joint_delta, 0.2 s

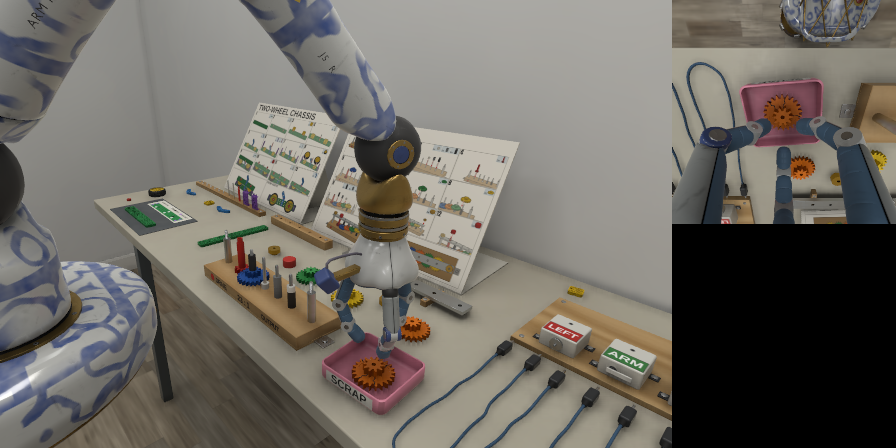R joints 42 34 11 110 -11 37 -83, 428 -240 66, 0 0 -100, 51 86 0, 34, tips 0 -25 147, 22 12 147, -22 12 146. Torso joints 536. Base. Camera 65 -557 415, 62 69 -37, 74 -67 1

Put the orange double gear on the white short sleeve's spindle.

R467517504436504549526502t500499500i501500500m500500500
